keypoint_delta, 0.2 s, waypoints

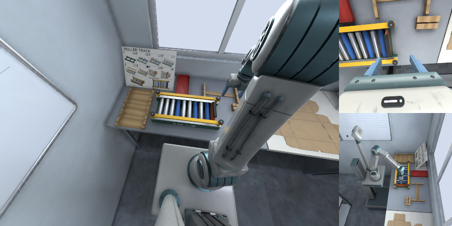R 345 480 414, 0 100 0, 99 0 -13, 80. Base. Camera 732, 0 85 52, 100 0 0

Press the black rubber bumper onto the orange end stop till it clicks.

done
